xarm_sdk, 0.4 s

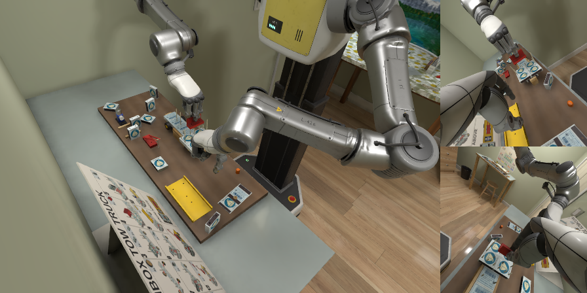R 493 -17 1008, 0 7 -100, -1 100 7, 0, tips 17 44 134, 18 59 135, 7 49 68, -11 47 60. L 562 156 986, 0 0 -100, -7 100 0, 27, tips 14 -20 134, 17 -80 135, 7 -47 80, -11 -43 71. Base. Camera 879 525 1535, -49 -51 -70, -77 64 7
right.set_servo_cartesian([492.8, -17.1, 1008.3, 176.2, 0.1, -179.6])
right.set_gripper_position(0)
right.move_thumb(17.4, 43.8, 134.1)
right.move_index(17.6, 58.9, 135.2)
right.move_middle(6.6, 49.3, 67.7)
right.move_ring(-10.7, 46.9, 60.1)
left.set_servo_cartesian([561.6, 156.5, 985.7, -180.0, -0.1, -176.2])
left.set_gripper_position(223)
left.move_thumb(13.6, -20.4, 133.8)
left.move_index(16.5, -80.5, 135.4)
left.move_middle(6.9, -47.1, 79.8)
left.move_ring(-10.8, -43.1, 70.8)
base.move(0.0, 0.0, 0.0)

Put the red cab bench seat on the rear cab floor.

right.set_servo_cartesian([490.8, -16.4, 967.7, 175.7, 0.0, -178.6])
right.move_thumb(19.2, 60.4, 127.6)
right.move_index(20.4, 42.6, 128.6)
right.move_middle(6.5, 49.2, 67.5)
right.move_ring(-10.7, 46.3, 60.2)
left.set_servo_cartesian([561.4, 156.0, 985.8, -180.0, -0.1, -176.2])
left.set_gripper_position(222)
left.move_thumb(13.8, -20.5, 133.9)
left.move_index(16.6, -80.0, 135.3)
left.move_middle(6.9, -47.2, 79.1)
left.move_ring(-10.8, -43.2, 70.5)
